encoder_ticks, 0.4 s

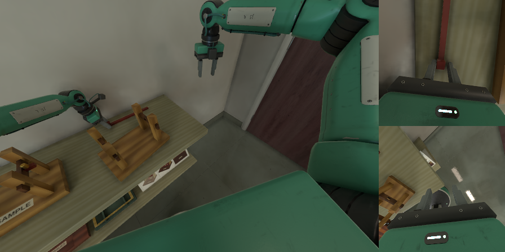R joints 124 37 -119 82 -63 87 39, 661 -271 272, 0 0 -100, -4 -100 0, 52. L joints 93 39 -111 71 -69 61 -46, 732 274 17, 8 -25 -96, -95 -32 0, 30. Torso joints 557. Base. Camera 132 -23 546, 64 -20 -74, -30 -96 0
3459,2474,689,2981,1330,3034,2491,52,3109,2489,780,2850,1261,2746,1523,30,557,0,0,2048

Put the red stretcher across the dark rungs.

3459,2474,689,2982,1330,3034,2491,52,3112,2490,781,2851,1261,2749,1524,0,557,0,0,2048
